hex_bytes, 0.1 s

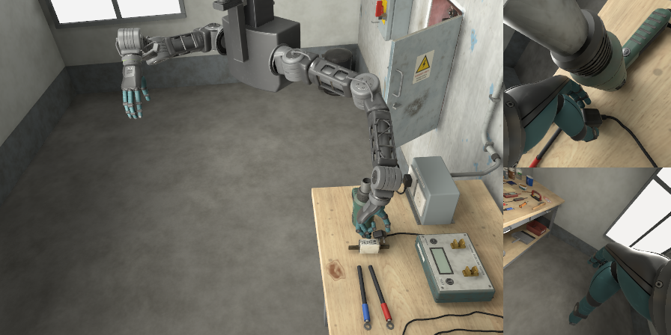R -437 709 1225, 4 100 -5, -7 -5 -100, 96, tips 15 -12 123, 21 106 124, 4 106 125, -13 107 122. L 320 1081 924, 42 88 -23, 88 -45 -15, 49, tips 15 -15 124, 24 -79 125, 6 -79 125, -9 -41 66. Camera 1135, -6 64 77, 100 9 0

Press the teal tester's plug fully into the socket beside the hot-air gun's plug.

8008008008008008000008008008008008008008008008008008008007FE80380D800800800909800800800800816800800816800800800800
